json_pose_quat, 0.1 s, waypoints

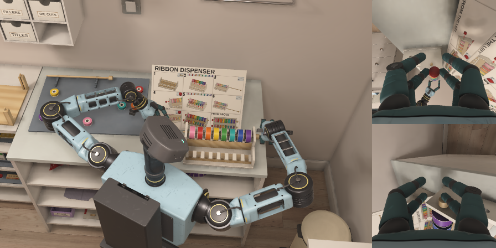R 623 -208 102, 54 25 -81, -73 -34 -59, 29, tips 19 -23 131, 19 23 131, -19 22 131, -19 -22 131. L 429 202 128, 26 -53 -80, 93 37 6, 30, tips 19 23 131, 19 -23 131, -19 -17 133, -19 19 133. Base. Camera -566 -425 1544, 57 29 -77, 48 -88 2
{"right": {"position": [0.623, -0.208, 0.102], "rotation": [0.262, -0.800, 0.512, -0.168], "gripper": 0.029, "thumb": [0.019, -0.023, 0.131], "index": [0.019, 0.023, 0.131], "middle": [-0.019, 0.022, 0.131], "ring": [-0.019, -0.022, 0.131]}, "left": {"position": [0.429, 0.202, 0.128], "rotation": [0.274, 0.541, 0.780, -0.152], "gripper": 0.030, "thumb": [0.019, 0.023, 0.131], "index": [0.019, -0.023, 0.131], "middle": [-0.019, -0.017, 0.133], "ring": [-0.019, 0.019, 0.133]}, "base": [0.000, 0.000, 0.000]}

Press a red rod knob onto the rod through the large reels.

{"right": {"position": [0.622, -0.208, 0.102], "rotation": [0.263, -0.800, 0.513, -0.168], "gripper": 0.030, "middle": [-0.019, 0.024, 0.131]}, "left": {"position": [0.431, 0.169, 0.128], "rotation": [0.284, 0.518, 0.788, -0.175], "middle": [-0.019, -0.006, 0.130], "ring": [-0.019, 0.008, 0.131]}}
